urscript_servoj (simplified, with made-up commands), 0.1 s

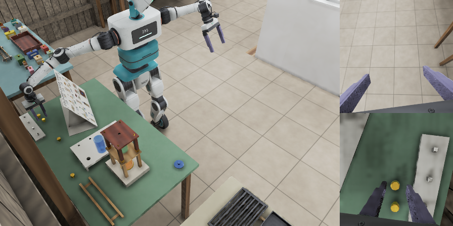R joints 112 131 -120 46 88 -71 -82, -99 -766 773, 0 1 -100, 1 -100 -1, 47. L joints 103 68 -76 118 80 -95 57, 490 331 1130, 49 9 -87, 17 -98 0, 128. Torso joints 389. Base. Camera 1487 -919 2112, -54 44 -72, 66 75 -3
right: servoj([1.9634, 2.2925, -2.0916, 0.8016, 1.5393, -1.2443, -1.4262])
right: rq_move(161)
left: servoj([1.7897, 1.1878, -1.3318, 2.0545, 1.3978, -1.6528, 1.0026])
left: rq_move(0)
set_torso([0.389])
set_base([0.000, 0.000, 0.0000])

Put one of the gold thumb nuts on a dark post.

right: servoj([2.0154, 2.2909, -2.1328, 0.7627, 1.5277, -1.2217, -1.4455])
